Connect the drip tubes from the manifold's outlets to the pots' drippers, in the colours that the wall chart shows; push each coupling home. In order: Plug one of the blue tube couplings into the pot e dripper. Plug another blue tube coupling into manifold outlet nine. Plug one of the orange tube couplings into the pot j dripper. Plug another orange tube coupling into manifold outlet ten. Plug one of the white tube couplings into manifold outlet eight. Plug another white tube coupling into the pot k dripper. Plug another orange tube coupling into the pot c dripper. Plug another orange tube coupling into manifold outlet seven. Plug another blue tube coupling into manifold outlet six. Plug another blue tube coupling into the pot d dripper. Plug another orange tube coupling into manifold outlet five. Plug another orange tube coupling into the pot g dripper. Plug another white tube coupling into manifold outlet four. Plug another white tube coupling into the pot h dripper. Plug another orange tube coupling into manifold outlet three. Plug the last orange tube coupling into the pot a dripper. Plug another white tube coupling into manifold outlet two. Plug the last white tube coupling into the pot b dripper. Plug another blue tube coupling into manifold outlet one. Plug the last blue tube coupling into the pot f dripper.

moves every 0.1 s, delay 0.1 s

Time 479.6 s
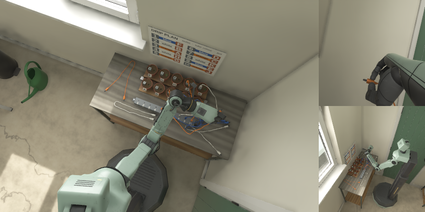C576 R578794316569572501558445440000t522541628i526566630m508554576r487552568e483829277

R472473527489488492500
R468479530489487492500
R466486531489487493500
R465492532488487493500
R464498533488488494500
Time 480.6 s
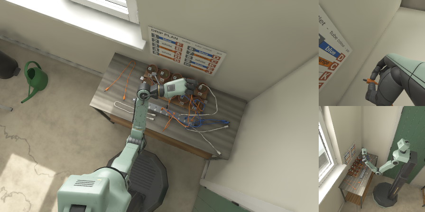C576 R543782349584554507555416501000t522541628i526566630m508554576r487552568e463833278

R473521527485490496500t502509496
R475523526484491497500
R477524524484491497500
R478525523485491497500
R480526522485492497500
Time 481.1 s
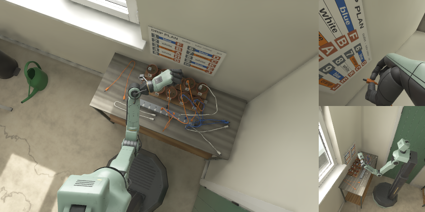C576 R528793364586550506545418535000t522541628i526566630m508554576r487552568e457836274

R482526521484492497500
R483526520484492497500
R484525519484492497500
R486526519484493498500
R487525518484493498500
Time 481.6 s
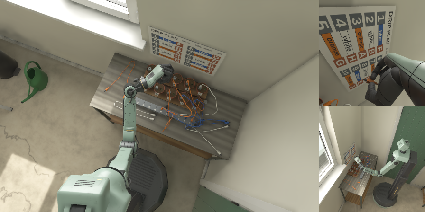C576 R518807375589546504533431565000t522541628i526566630m508554576r487552568e454837272

R487525518484493497500
R489525518484493497500
R490525517483492497500
R490524517483492497500
R490524516484493497500
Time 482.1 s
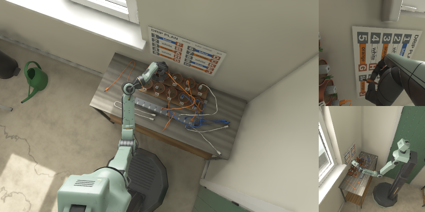C576 R511821385591541501519454587000t522541628i526566630m508554576r487552568e453836274

R490524516485494498500
R491522515486494498500
R493519512487494498500
R495516509489495498500
R496511507492496499500
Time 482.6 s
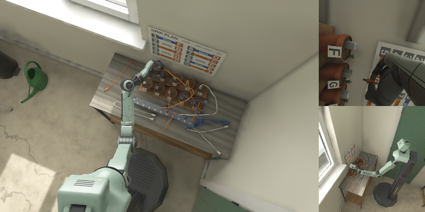C576 R507834394593536501507480598000t522541628i526566630m508554576r487552568e452834279

R497507504496498500500t502508496i501493496
R499503501498499500500t502505498i500496498
R500500500t501504498
Ri500496498
hold
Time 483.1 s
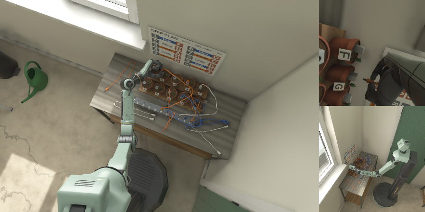C576 R505837396594535501503489599001t523541628i525567631m508554576r487552568e452833280

hold
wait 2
R500501500
R501505500499500499500
R501508500497499498500
R501510500496499499500
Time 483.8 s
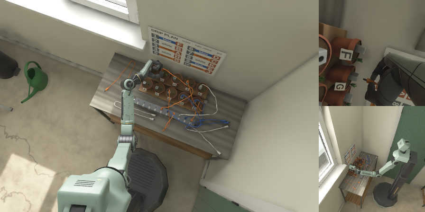C576 R506838396594534501502490599001t523540628i525567631m508554576r487552568e452833280

R501510500498499499500
R500509501
R500507500
R500503500
hold
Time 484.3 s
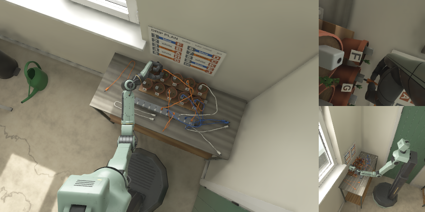C576 R506843396595533501501492600001t523541628i525567631m508554576r487552568e452833279

Rt501505498
R500501500499500500500t501506498i501494497
Rt501507497i501493496
Rt501508497i501492496
Rt501511495i502489494m500500501
Rt503519490i504483489r500499501
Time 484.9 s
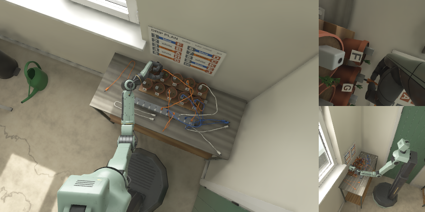C576 R506843396594533501501493600000t523541628i525567630m508554576r487552568e452833279

Rt503524486i505478484
Rt503525486
Ri505477484m500500499r500500499
R501503500
R501505500i505476483
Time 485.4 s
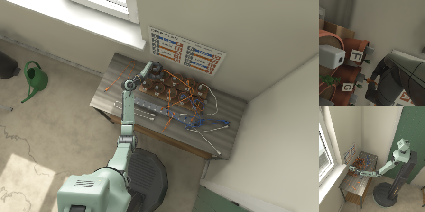C576 R506843395594533501501493600000t523542628i525567631m508554577r487551568e452833279

R501508499
R501512499
R501514499
R501515498
R501514498
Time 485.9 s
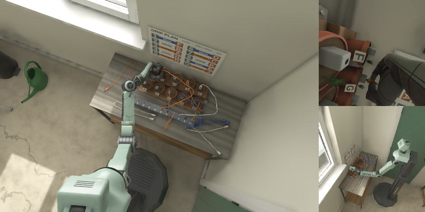C576 R506845395595532502501492600000t521543628i525567631m508554576r487551567e452834279

hold
hold
hold
R501506500
R501503502t504518490i504481488
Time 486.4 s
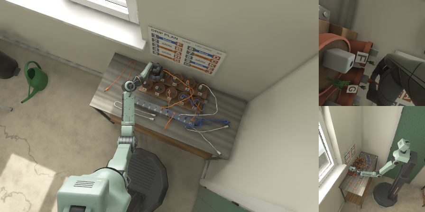C576 R506846395594533502501492600000t520543628i525567631m508554576r487551567e452834279

Rt501507497i501493497
Rt500500499i500501500
R501502501t500499500
Ri500501500
R501501500t501500500i500501500
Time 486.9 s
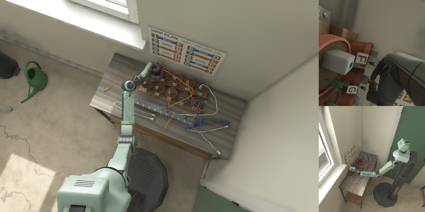C576 R505846396594533501501493600001t520541628i525568631m508554576r487551567e452834279

Rt501498500i500503500
Rt501493501i499509499m500499504r500499503
Rt502492501i499509499m500499507r500498507
Rt502496500i499505499m500500507r500497508
Rt501499500i499502500m500500507r500498507
R496497500i499501500m500500507r500500505
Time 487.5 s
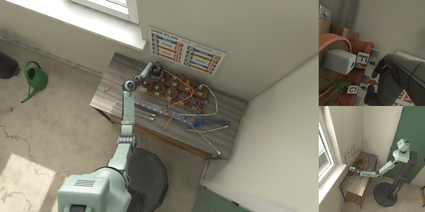C576 R506846396594533501501493600012t522534629i524578630m508553582r487549574e452834279

R492495500i500501500r500500504
R487491500
R485489500
R485489500m500500501
R489490500
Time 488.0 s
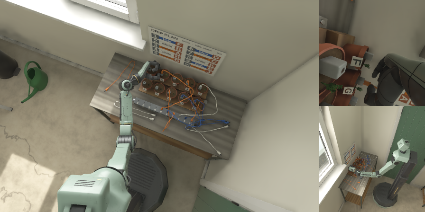C576 R500842396594533501501493600012t522534629i523578630m508553589r487548580e450833279

R494494500
hold
hold
R499494498503502502500t501498500i500502500
R498486495505504503500t500495500i499505500
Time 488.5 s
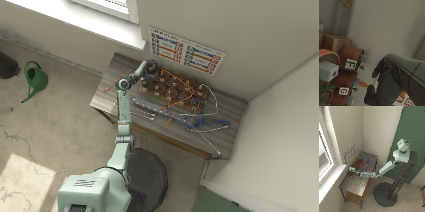C576 R498840396594533501502493600012t522534629i523579630m508553590r487548580e449833280

R498480492508506504500t500492501i499508500
R499477490510508506500t499490502i498510501
R502475488511509507500t498489507i498511507
R505474487511510506500t497489512i497511512
R509477487511511506500t498489515i498511516
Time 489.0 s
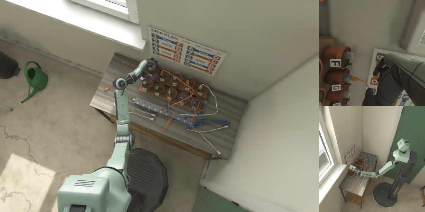C576 R497830391591542496514478596030t521523632i521590633m508553590r487548580e448833280

R512480487512511507500t499492512i499507512
R515482487512512507500t502496507
R518484487511512507500
R520487487510512506500t500500501
R522489486510512506500
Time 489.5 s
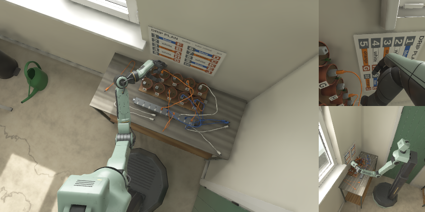C576 R505819382581557488540460582047t521511649i519602650m508553590r487548580e451831284

R524490486511512506500
R525491486511512506500
R527493486511512506500
R528495485511513506500
R528497485510513506500
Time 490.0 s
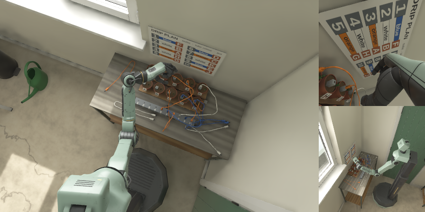C576 R517815375571568485560451563047t520511649i519602650m508553590r487548580e455829286

R529498485510512506500
R530499484511512506500
R530501483511512506500
R529502483510512506500
R529503483510512506500
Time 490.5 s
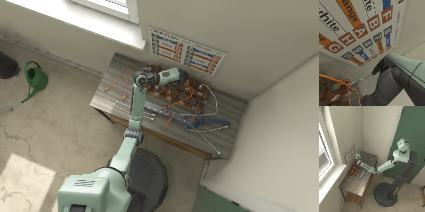C576 R533815366559580485578449536047t520511649i519602650m508553590r487548580e463828288

R530504483511512506500
R530505482511513506500
R530507481511513506500
R530509481511512506500
R530510481511512506500
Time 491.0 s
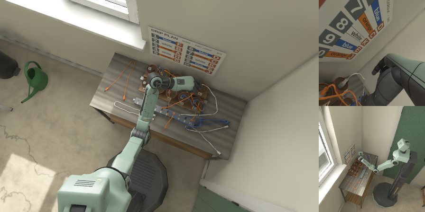C576 R549818357545589490589455505047t520511649i519602650m508553590r487548580e472826288

R529511481510512506500
R529513480510512506500
R529514480511512506500
R530516479511512506500
R530517479511512506500
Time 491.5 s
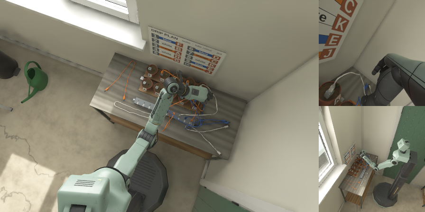C576 R565825346533594501592468476047t520511649i519602650m508553590r487548580e481825284

R529519479511512505500
R528521479511512505500
R529524478511512506500
R529526478511512506500
R529528477511512505500
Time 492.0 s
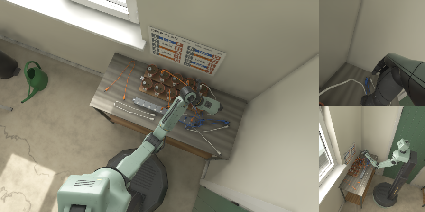C576 R582838334523596516584489448047t520511649i519602650m508553590r487548580e492825277

R527529477511512505500
R526531477511512506500
R525532478511511506500
R522530480510510504500
R518527483508509503500
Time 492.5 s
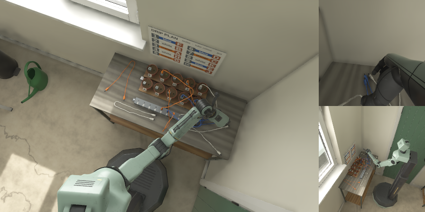C576 R596854323517594530572509431047t520511649i519602650m508553590r487548580e499825271

R513521487506506503500
R509514491504504502500
R504507495
R501502499501501500500
R500500500
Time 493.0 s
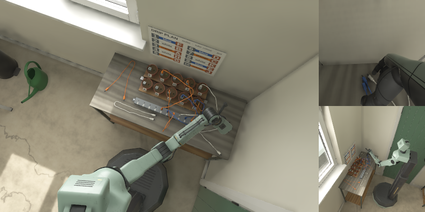C576 R602864317516591538564520425047t520511649i519602650m508553590r487548580e502825267

hold
R500500500
R498504504
R497508508
R496512510
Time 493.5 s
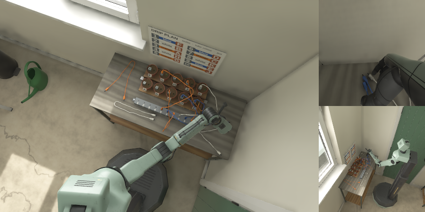C576 R602866319517591539563520425047t520511649i519602650m508553590r487548580e501825267

R495515511499500500500
R496514507
R499511502
R500508500
R500506499
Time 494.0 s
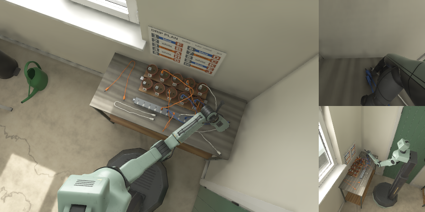C576 R601873322517591538563519425047t520511649i519602650m508553590r487548580e501825269

R501503498
R501502495
R502501492
R503501489
R504501486
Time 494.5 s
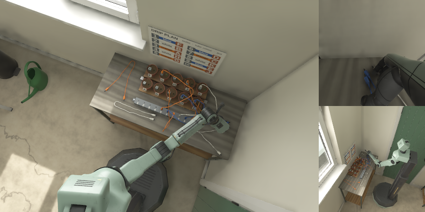C576 R602874319517591538563519425047t520511649i519601650m508553590r487548580e500826267

R504501485
R503500486
R502499489t500500499i500499497
R501491496t500504494i500495492
R501483501t501508486i501492486
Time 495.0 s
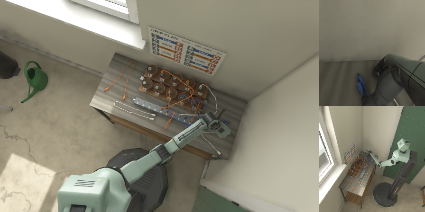C576 R603873312517591538563520425046t520511648i519600648m508553590r487548580e500827264

R502476499498505498500t502511482i502491484
R504474494496510497500t502509486i503491489
R505478490495512497500t501508493i502491495
R505485488494514497500t500507498i501490499
R504495486494515497500t500508499i500495499
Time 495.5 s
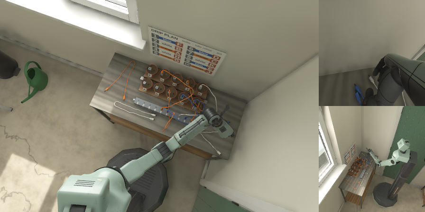C576 R605861309526592529552513416023t522526629i523585631m508553590r487548580e502825267

R502506485494514497500i500496500
R499514485494512498500t500502500i500498500
R498518487495511498500
R498519490496508498500t500501500
R498515493498505499500t500500499i500498499
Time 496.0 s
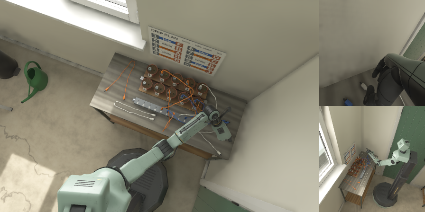C576 R606868300536593512530501405014t522532629i523579631m508553590r487548580e504822270

R499508497t501504498i501495498m500500497r500501497
Rt501500500i500499500m499500500r500501500
R500500500t500501501i499502501m500500501r500500501
Rm500500502
R499499500499501500500i500502500
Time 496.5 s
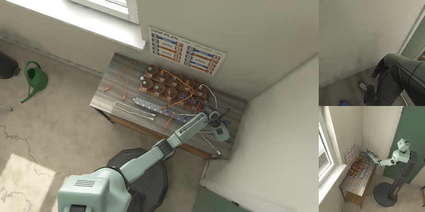C576 R606870299536593511528500404012t522534629i523578630m508553589r487549579e504822270

R499496501500503500500
R499492502500505500500
R499487503500508500500
R499484504500510500500
R498482505500512500500
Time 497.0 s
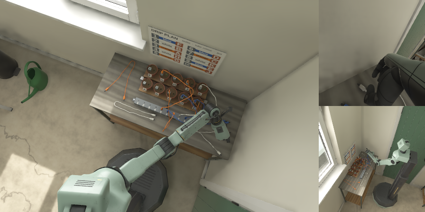C576 R605866300537593507518500402012t522534629i523579630m508553590r487548580e506820272

R497481505500513501500
R497482504500511501500
R497485504500510500500
R498489503500508500500
R499492502499505501500
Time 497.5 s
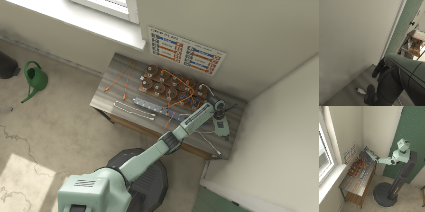C576 R604856302538593499496500400012t522534629i523579630m508553590r487548580e512809280

R499496500
R499498500500501500500
R500500500
hold
hold
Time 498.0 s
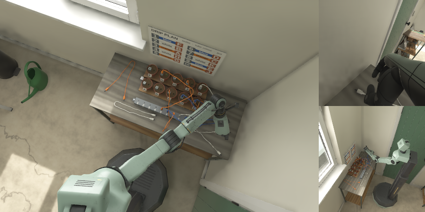C576 R603855302538593497494500400012t522534629i523579630m508553590r487548580e513808281

R500505500e500505499
R500513499e500514499
R500520499e500520499
R500524500e500521500
R500525501e500521500
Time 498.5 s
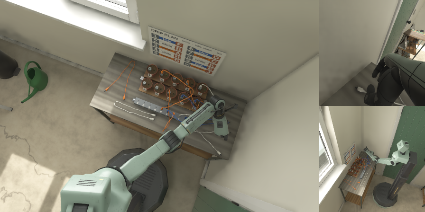C576 R604862302537593498494500400012t522534629i523579630m508553590r487548580e513813281

R500521500e500521500
R500514500e500521500
hold
hold
hold
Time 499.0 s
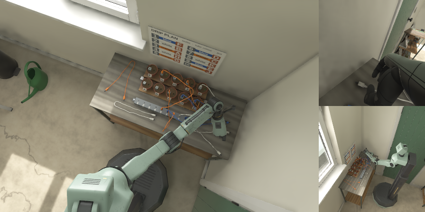C576 R604870302537593497494500400012t522534629i523579630m508553590r487548580e513823281

hold
hold
R505506500
R510511499500501500500
R514515499
R514518499500501500500
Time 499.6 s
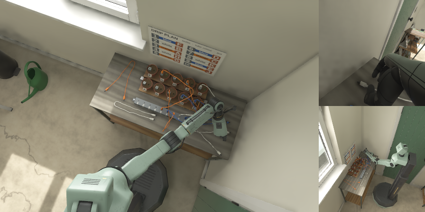C576 R606872302537593497493500400012t522534629i523579630m508553590r487548580e515821281

R509518499
R503517500
R500513500501500500500
R500508500
hold
